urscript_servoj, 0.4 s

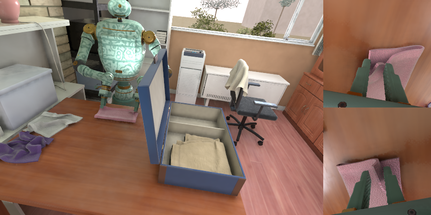R joints 50 11 -77 86 46 -100 17, 496 -21 32, 49 -7 -87, -87 5 -50, 22. L joints 21 36 -37 105 47 -78 -32, 490 221 32, 50 -13 -86, 86 -4 51, 22. Torso joints 360. Base. Camera 1522 431 709, -85 -2 -52, -8 99 9
servoj([0.8653, 0.1843, -1.3415, 1.5020, 0.8029, -1.7482, 0.3008]) # right
rq_move(204) # right
servoj([0.3672, 0.6332, -0.6423, 1.8293, 0.8143, -1.3578, -0.5515]) # left
rq_move(203) # left
set_torso([0.360])
set_base([0.000, 0.000, 0.0000])

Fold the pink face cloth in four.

servoj([0.8960, 0.2038, -1.3219, 1.5705, 0.8803, -1.8379, 0.2484]) # right
rq_move(190) # right
servoj([0.3886, 0.6794, -0.6548, 1.9013, 0.8853, -1.4266, -0.5879]) # left
rq_move(193) # left
